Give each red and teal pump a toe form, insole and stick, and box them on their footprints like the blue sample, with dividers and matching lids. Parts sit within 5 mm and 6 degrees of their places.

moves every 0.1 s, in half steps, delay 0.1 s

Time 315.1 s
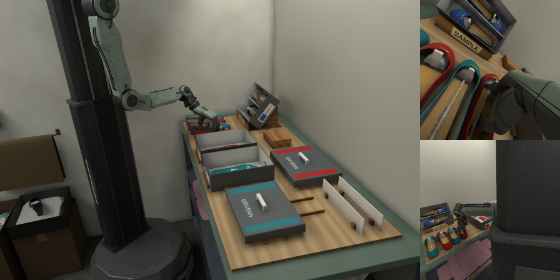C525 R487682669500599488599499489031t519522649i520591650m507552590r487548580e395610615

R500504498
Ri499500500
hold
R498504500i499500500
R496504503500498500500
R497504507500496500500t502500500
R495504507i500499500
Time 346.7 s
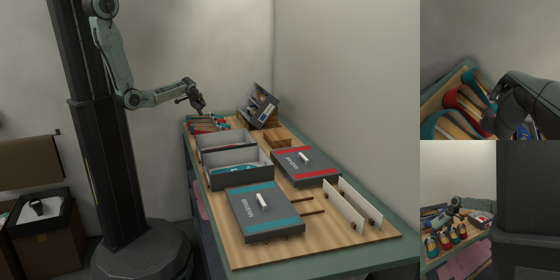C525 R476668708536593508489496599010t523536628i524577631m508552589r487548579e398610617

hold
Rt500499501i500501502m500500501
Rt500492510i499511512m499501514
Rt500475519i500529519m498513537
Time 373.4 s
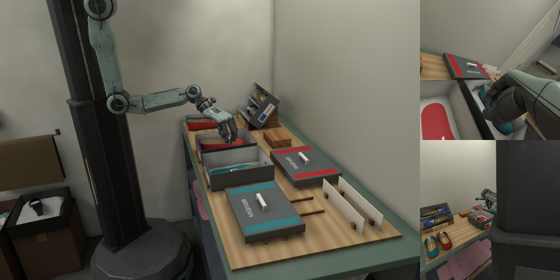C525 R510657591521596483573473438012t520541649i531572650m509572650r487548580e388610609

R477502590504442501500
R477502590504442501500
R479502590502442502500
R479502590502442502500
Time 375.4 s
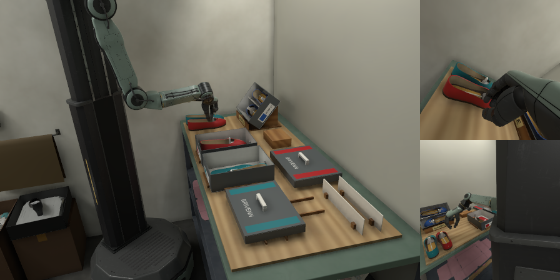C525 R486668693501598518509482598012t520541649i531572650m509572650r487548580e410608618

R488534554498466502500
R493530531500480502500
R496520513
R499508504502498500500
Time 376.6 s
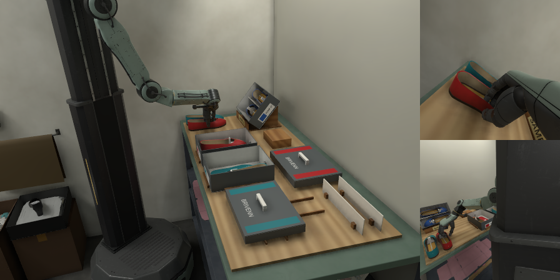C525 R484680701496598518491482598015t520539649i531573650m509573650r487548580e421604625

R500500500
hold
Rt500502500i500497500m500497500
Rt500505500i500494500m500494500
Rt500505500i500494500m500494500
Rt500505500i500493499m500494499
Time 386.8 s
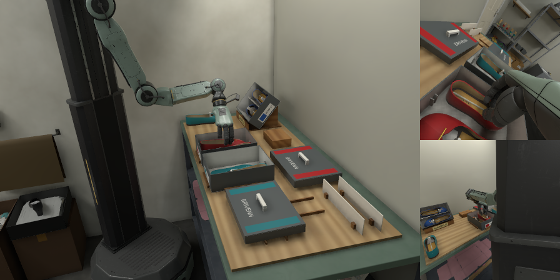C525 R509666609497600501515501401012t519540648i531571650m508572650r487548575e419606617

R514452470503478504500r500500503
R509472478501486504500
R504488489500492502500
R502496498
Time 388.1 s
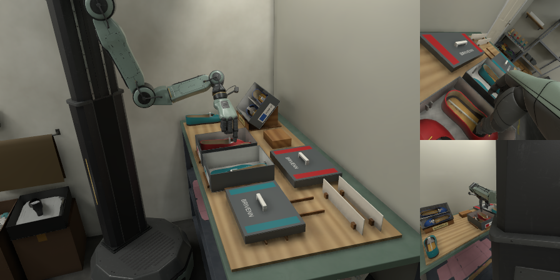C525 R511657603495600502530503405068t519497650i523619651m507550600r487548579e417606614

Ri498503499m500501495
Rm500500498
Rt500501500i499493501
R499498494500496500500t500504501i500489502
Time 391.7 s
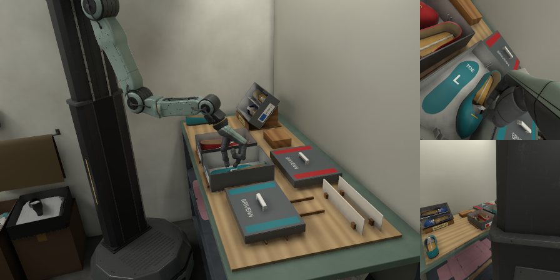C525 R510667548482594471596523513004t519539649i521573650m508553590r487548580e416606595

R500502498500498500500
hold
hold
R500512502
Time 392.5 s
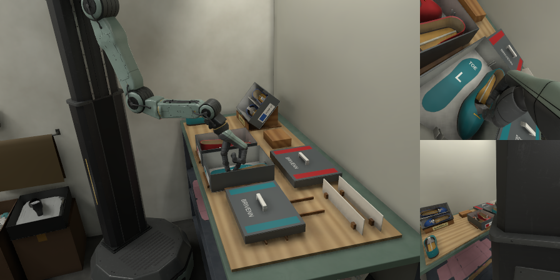C525 R510672548481594471596524514004t519539649i521573650m508553590r487548580e416606595

hold
hold
Rt500502500i500499500
Rt500506500i500496500
hold
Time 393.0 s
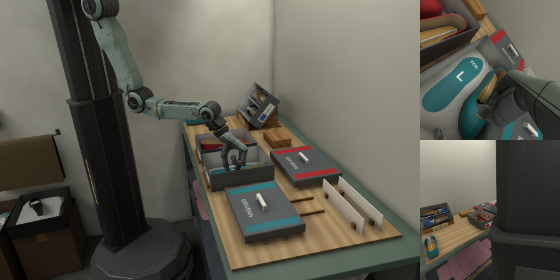C525 R510673548481594471596524514003t519540649i521572650m508552590r487548580e416606595

Rt500505500i500496500
Rt500504500i500496500
Rt500501500i500499500
Rt501504498i501496498m500500497r500500498
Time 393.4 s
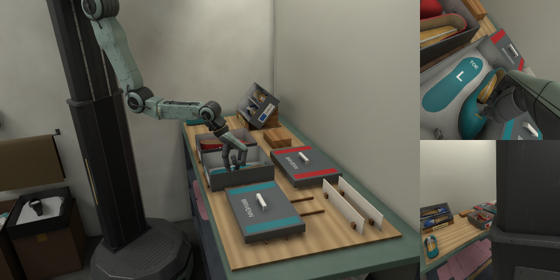C525 R510673548481594471596524514000t519545649i522568651m508552590r487548580e416606595

Rt501506498i501495498m500499496r500500496
Rt501507498i501494498m500500496
Rm500500496r500500496
Rm500500496r500500497
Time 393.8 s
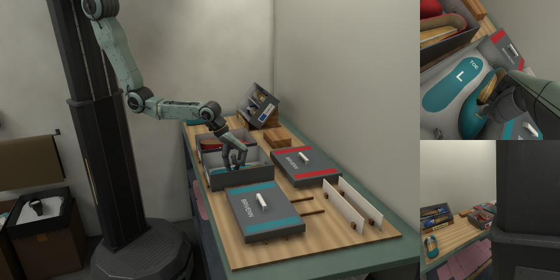C525 R510673548481594471596524514000t520546648i522568650m508552586r487548576e416606595

Rm500500496r500500497
Rm500500496r500501497
hold
R500498500500500498500m500501497r500501498
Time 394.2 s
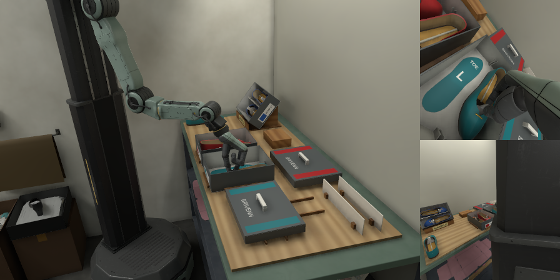C525 R510673548481594471596524514000t520547648i522568650m508553581r487549572e416606595

R500496500501502494500
R498496502501502492500r500501498
R498498502501500492500
R498500502502500490500
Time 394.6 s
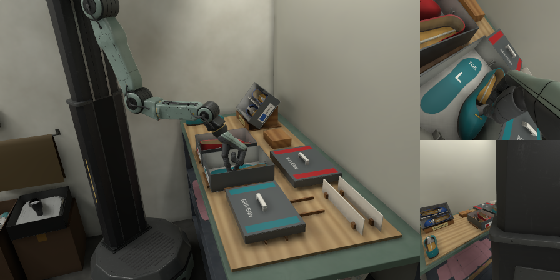C525 R510673548485595471597519514000t520547648i522568650m508554578r487550570e413606596

R498500500502502490500
R498500500502502490500
R498500500503502491500
R498500502503502491500
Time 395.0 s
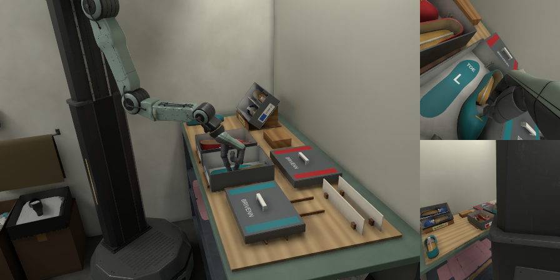C525 R510673548492596473598512513000t520547648i522568650m508554578r487550569e410607597

R498498502500500490500
R498500502500500490500
R498500502503502491500
R498502500503502491500
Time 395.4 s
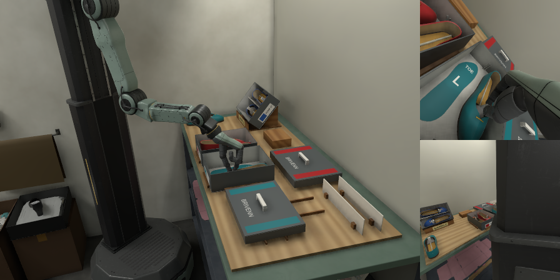C525 R510673549499597474599505512000t520547648i522568650m508554578r487550569e407608598

R500504500501500494500
R500502500499500496500
hold
hold
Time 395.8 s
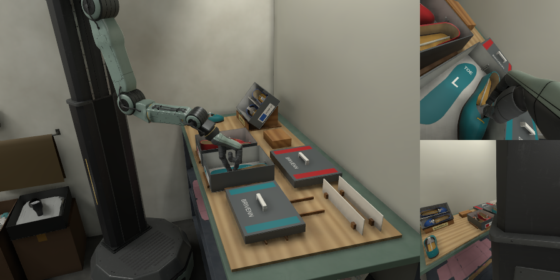C525 R510673549503597475599500512000t520547648i522568650m508554578r487550569e405609599

hold
Rt500502499i500497499
R502502502t500501500i500499500
Rt500499500i500501500
R502500500i500501500
Rt500499500i500501500
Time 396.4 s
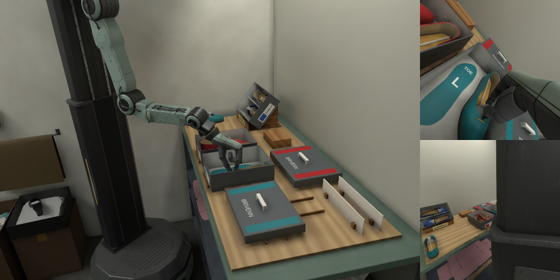C525 R510673549503597475599500512000t519546649i522568650m508554578r487550569e405609599

R500496500t500499500i500502500
R500480500t500497500i499503500
R500462500m500500501r500500501
R500454500t501496500i500502500m500500502r500499505
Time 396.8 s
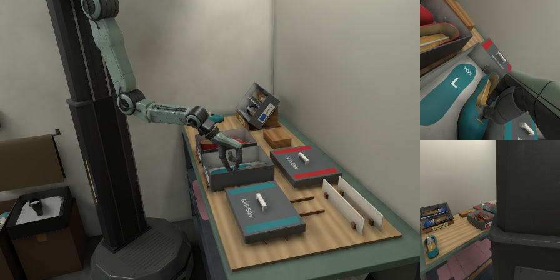C525 R510672549503597475599500512000t519544649i522571650m508554578r487550569e405609599

R498458500t500497500i500501500m500497505r500499507
R498474500t500498500m500498506r500499507
R500492500m500500504r500499505
Rm500500503
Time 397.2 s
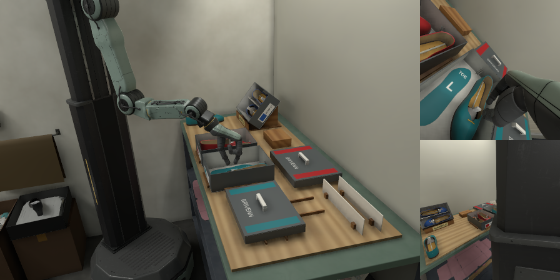C525 R510663549503597475599500512003t519540649i521572650m508551584r487549577e405609599

Rm500500503r500500502
Ri500501500m500500502r500500501
Rt500494501i500508502m500501506
Rt499478503i500523503m499505526
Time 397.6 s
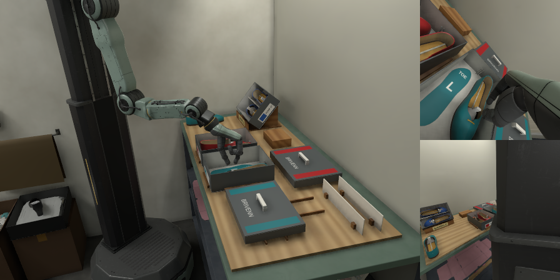C525 R510663549503597475599500512003t519540649i521573650m508552587r487549579e405609599

Rt500462502i503538502m498531552
Rt501459499i508540498m499556552
Rt501469496i509527496m501565531
Rm502538508
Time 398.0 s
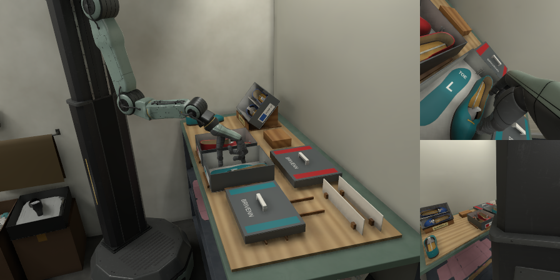C525 R510663549503597475599500512089t520498650i527616652m506594647r487549580e405609599

Rm501520500
Ri501502499
R500500502t500501500i500497500m501497500
R498494512502496500500t500505501i500493501m501490500
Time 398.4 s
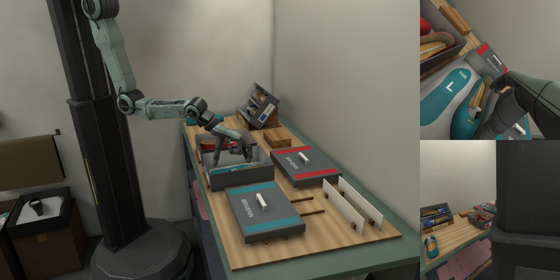C525 R510663549503597475599500512115t520487648i531625649m508624650r487549580e405609599

R494488529502492500500t500508501i500491501m500488500
R490482554504486497500t500509500i500490500m500489500
R485476575504482497500t500510500i500490500m500489500
R480476592504478499500t500510500i500490500m500489500
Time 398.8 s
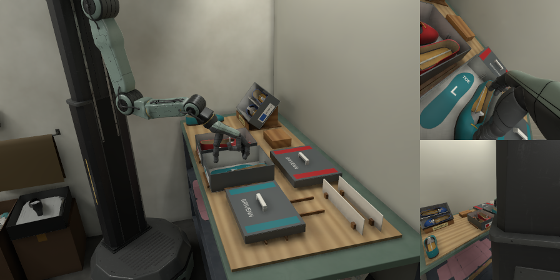C525 R509660558506597477598499520094t520498649i531612650m508609650r487549580e400610603

R479478602506474499500t500510500i500490500m500490500
R480480608508472499500t500511500i500490500m500490500
R480480610508470499500t500511500i500490500m500490500
R480480610508470499500t500511500i500489500m500489500
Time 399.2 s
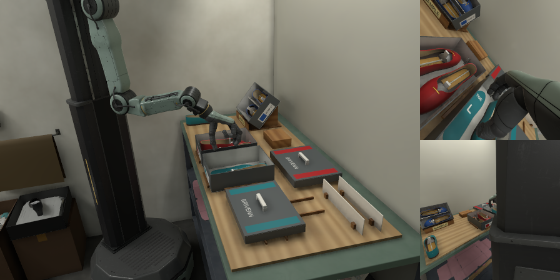C525 R505655581511598482592497538068t520511649i531599650m508596650r487549580e392610607

R480478610508472501500t500511500i500489500m500489500
R479478611508472501500t500510500i500489500m500489500
R480480608508472501500t500510500i500490500m500489500
R480480608508472501500t500510500i500490500m500493500
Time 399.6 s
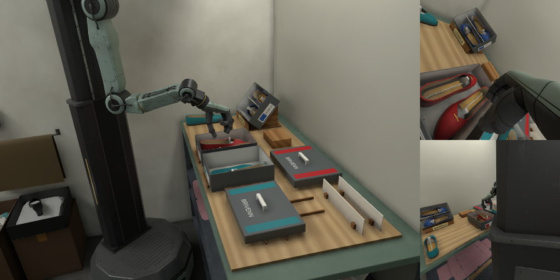C525 R501651602514598488583495555043t520523649i531586650m508583650r487549580e388610609

R480478610508470501500t500510500i500494500m500495500
R480478610508470501500t500510500i500494500m500496500
R480480610509472503500t500501499i500497499
R482480610509472503500t500504499i500494499m500496499r500500497
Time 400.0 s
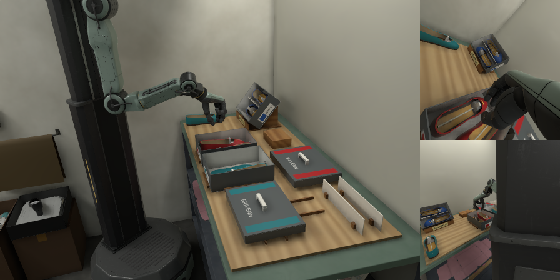C525 R496646630515599496568492573020t520536649i531575650m508574650r487549580e387610609

R482478610509470503500t499501500i500498500m500499500r500500501
R482478610509470503500t500503500m500501500r500500501
R482480610509472503500t500499500m500501500
R483478612509472503500t500504499i500498499m500498499r500500498
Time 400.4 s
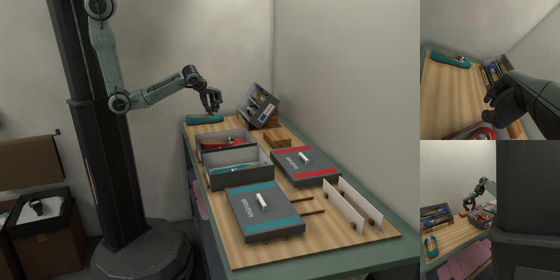C525 R492642651513599503553490584016t520537648i531573650m508572650r487548580e391610609

R481478612509472503500t500501500i500501500m500501500r500499500
R482478610507472503500t500502500i500499500m500499500r500500499
R483480612507470505500t500503500i500498500m500498500r500501497
R485478612507470505500t500504499r500500496
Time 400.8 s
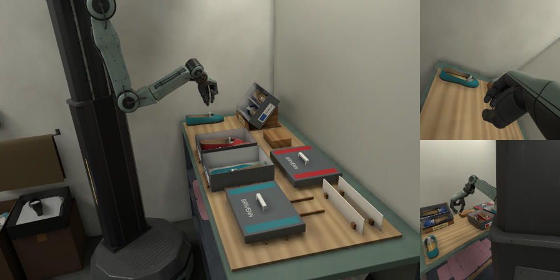C525 R487637678510599510532487594014t520540648i531572650m508572649r487548579e402609614

R483478612507472505500t500499501i500502501m500502501r500500502
R482478610507472505500i500503500
R484480610507472505500
R486484603507474505500t500499500i500501500
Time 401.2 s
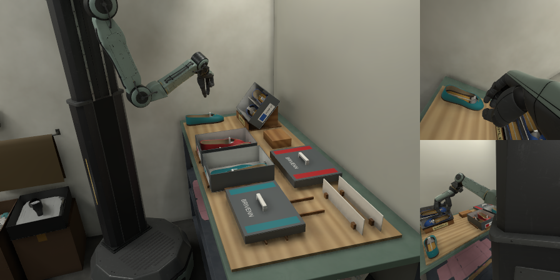C525 R483632703503599515511485598014t520540649i531573650m508573650r487549579e414606624

R486490591505478505500
R490494568505484503500
R495498543504490501500
R497500519502494502500
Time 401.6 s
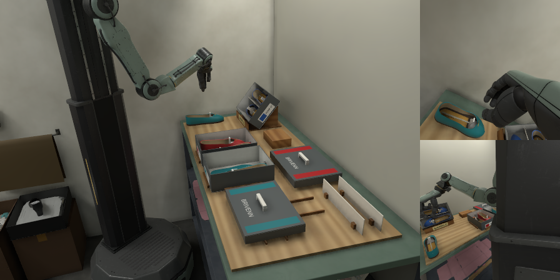C525 R481631719498598517498483598015t520539649i531574650m508573650r487549580e420603631

hold
R502498500
hold
R500500500
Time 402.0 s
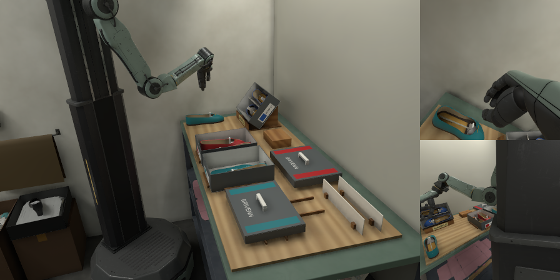C525 R480631722497598518495482598015t520539649i531573650m508573650r487549580e422602633

R500506500
R500516500e498516500
R500528500e500532500
R500540500e498542500
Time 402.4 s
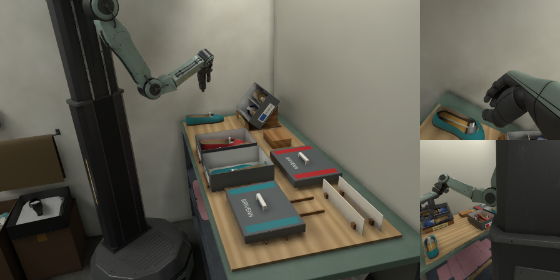C525 R480633722497598518496482598015t520539649i531573650m508573650r487549580e421603633

R500548500e498542498
R500550500e498542498
R500546500e498542498
R500542498e498542498
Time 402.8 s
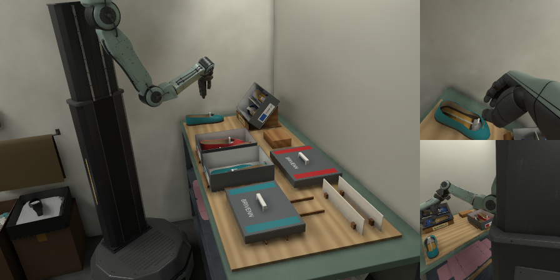C525 R480645722497598518496482598015t520539649i531573650m508573650r487549580e421615632

R500540498e498542498
R500538500e500542500
R500542500e500542500
R500540500e500542500
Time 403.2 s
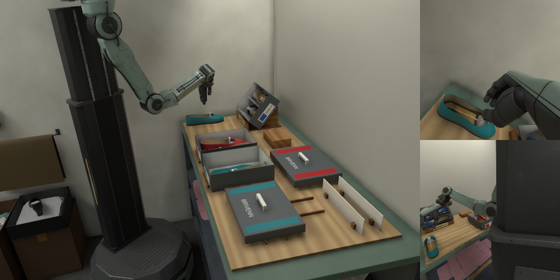C525 R480654722497598518496482598015t520539649i531573650m508573650r487549580e421624632

R498542500e498542500
R500540500e498542500
R500540500e500542500
R500538500e500542500
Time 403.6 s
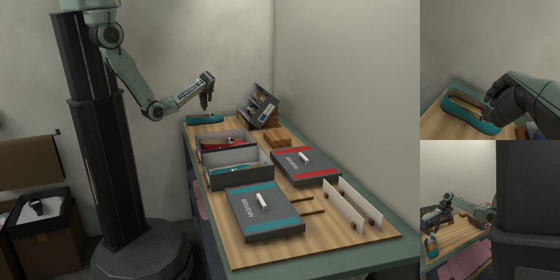C525 R480662722497598518496482598015t520539649i531573650m508573650r487549580e421631632

R500540500e500542500
R500542500e500542500
R500540500e500542500
R500532500e500542500
